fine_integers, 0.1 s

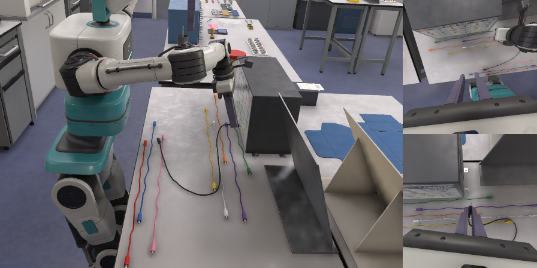R 506 -70 995, 27 -5 -96, -17 -98 1, 10. L 348 135 1268, 0 0 -100, 0 -100 0, 30. Base. Camera 323 -1235 1593, 6 87 -48, 100 -3 5
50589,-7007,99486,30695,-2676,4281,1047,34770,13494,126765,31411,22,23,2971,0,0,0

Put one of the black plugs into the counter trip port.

51587,-2451,97486,30980,-666,4328,0,34770,13493,126759,31404,23,0,2971,-16,0,0
